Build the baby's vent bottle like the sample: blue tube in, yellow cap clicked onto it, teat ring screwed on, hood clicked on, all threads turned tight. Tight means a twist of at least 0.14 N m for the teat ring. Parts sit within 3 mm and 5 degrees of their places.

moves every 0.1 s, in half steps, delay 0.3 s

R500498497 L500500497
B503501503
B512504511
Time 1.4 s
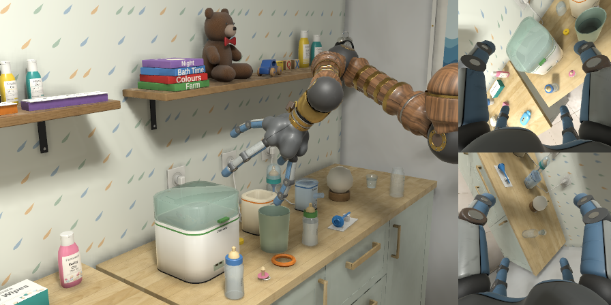C513 R700586723425562525523490597195t500390679i609500679m500609679r391500679e810621668 L512586575446571545569507572195t500610679i610500679m500390679r390500679e581525641

B524508520
B534511528
B540513533
B541514535
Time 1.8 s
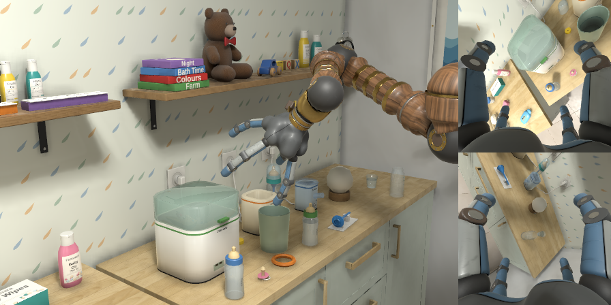C513 R695586724424561523521490597195t500390679i609500679m500609679r391500679e806621671 L511585573445571544567507574195t500610679i610500679m500390679r390500679e579525641

B538514533
B532511528
L507496489 B522507520
B510504511
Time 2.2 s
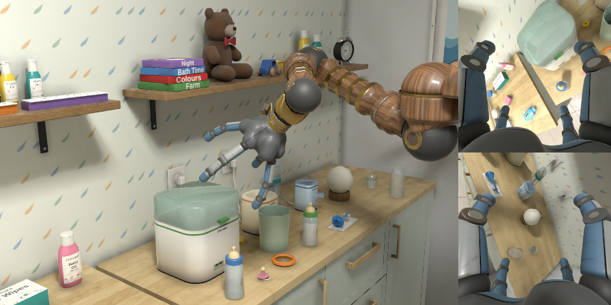C513 R663587737423562515511490599195t500390679i609500679m500609679r391500679e782621694 L495586568441572538560507580195t500610679i610500679m500390679r390500679e559525642

hold
hold
hold
hold
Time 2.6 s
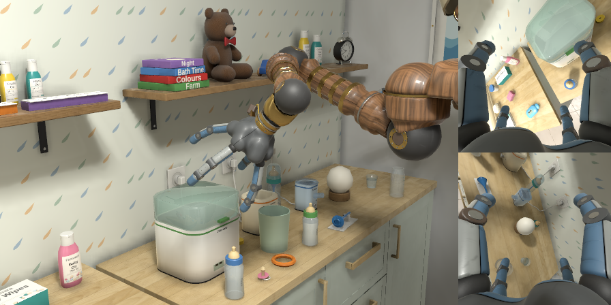C513 R648586741422562511506490599195t500390679i609500679m500609679r391500679e766621706 L489586563439572535556507583195t500610679i610500679m500390679r390500679e545524639

hold
hold
hold
hold
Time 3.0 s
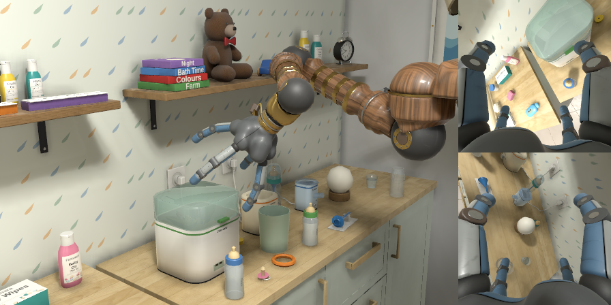C513 R649586740422562511506490599195t500390679i609500679m500609679r391500679e766621706 L490586563439571535556507583195t500610679i610500679m500390679r390500679e546525639

hold
R504492499497504497500t500501500i499500500m500499500r501500500
R508490504493512495500t500507500i494500500m500494500r506500500
R517500511485526492500t500512500i488500500m500488500r512500500
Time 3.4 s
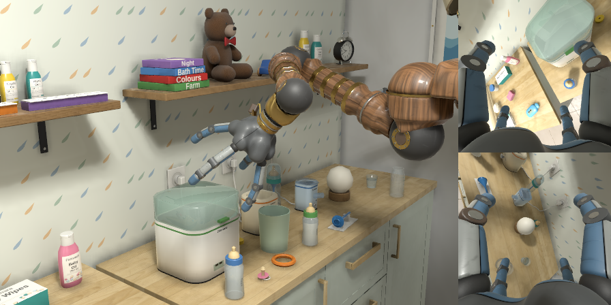C513 R649586740422562511506490599195t500390679i609500679m500609679r391500679e766621706 L489586563439571535556507583195t500610679i610500679m500390679r390500679e545525640

R528520518478538490500t500511500i489500500m500489500r511500500
R539548525473550489500t500508500i489500500m500489500r511500500
R547574528467558489500t500505500i489500500m500489500r511500500e519516473
R552588534465562493500t500505500i489500500m500489500r511500500e516534460
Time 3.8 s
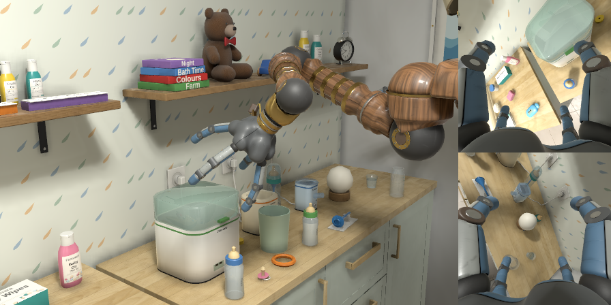C513 R652586743427567517520498598181t500400679i600500679m500600679r400500679e768618708 L489586563439571535556507583195t500610679i610500679m500390679r390500679e546525640

R555594537465562498500t500506500i489500500m500489500r511500500e507552452
R556598539466560503500t500507500i489500500m500489500r511500500e498564444
R553598539467556504500t500508500i489500500m500489500r511500500e492566444
R544594536471548506500t500508500i489500500m500489500r511500500e485560448
